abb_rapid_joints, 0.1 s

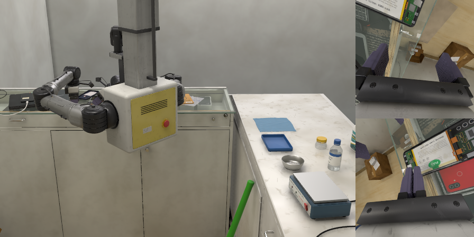R joints 78 47 -79 116 -115 50 48, 551 -104 44, 50 56 -66, 53 -80 -28, 2. L joints 91 10 -83 71 89 -98 -63, 599 3 61, 0 0 -100, -83 56 0, 94. Torso joints 271. Base. Camera -1476 1177 866, 67 -64 -36, -69 -72 -1
T_ROB_R: MoveAbsJ [78.5,47.4,-79.2,116.0,-115.1,49.7,47.5], vmax, fine, tool0;
T_ROB_R: g_MoveTo 2.2;
T_ROB_L: MoveAbsJ [91.3,10.1,-82.7,70.8,88.9,-97.5,-63.2], vmax, fine, tool0;
T_ROB_L: g_MoveTo 94.0;
Set_torso [271.5];
Set_base [0.0,0.0,0.0];

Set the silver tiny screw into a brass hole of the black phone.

T_ROB_R: MoveAbsJ [74.9,48.8,-78.3,118.0,-122.4,41.2,43.2], vmax, fine, tool0;
T_ROB_R: g_MoveTo 5.2;
